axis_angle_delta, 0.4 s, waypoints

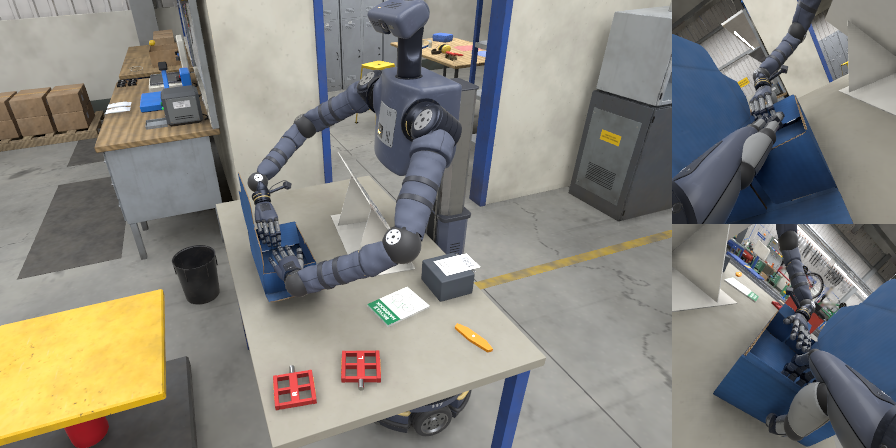R 494 -86 863, -1 29 -96, -2 96 29, 53, tips 15 14 124, 21 81 125, 4 82 125, -12 80 121, -27 81 110. L 463 105 836, -14 -49 -86, -18 87 -47, 29, tips 55 -104 74, 26 -143 97, 4 -153 102, -18 -145 97, -40 -122 85. Base. Camera 634 1272 1720, -22 -83 -51, -96 28 -5

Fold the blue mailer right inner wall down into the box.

right position: 0.4 -0.3 -1.3; rotation: -1.00 -0.03 0.01 4.2; gripper: 3.7; thumb: 0.0 1.1 -0.2; index: 0.0 -0.8 -0.1; middle: 0.0 -0.5 0.0; ring: 0.0 -0.1 0.0; little: 0.0 -0.5 0.0
left position: -0.1 0.0 0.0; rotation: -0.45 0.89 -0.05 2.2; gripper: 2.9; thumb: -0.1 0.0 0.0; index: 0.0 0.0 0.0; middle: 0.0 0.0 0.0; ring: 0.0 0.0 0.0; little: 0.0 0.0 0.0
base: 0.0 0.0 0.0
